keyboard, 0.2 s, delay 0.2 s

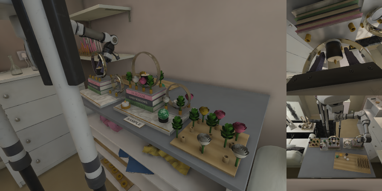R -310 199 955, -42 82 -39, 68 0 -74, 62. Base. Camera 351, -3 39 92, 100 7 0

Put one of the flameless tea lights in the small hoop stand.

> d12 r18 w9
